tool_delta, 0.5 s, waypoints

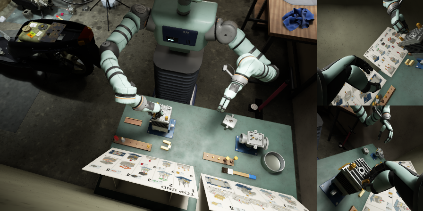R -28 762 352, 0 100 0, 99 0 -12, 10, tips 13 28 105, 20 51 106, 5 50 105. L 263 728 372, -22 90 -37, 46 43 78, 37, tips 12 -14 105, 17 -64 105, 4 -64 106. Base. Camera 969, -1 89 46, 100 1 0

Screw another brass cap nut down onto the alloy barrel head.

R500500501501500604490t501508498i499495499m500494499 L501500499500500500499t500500500i500500500m500500500
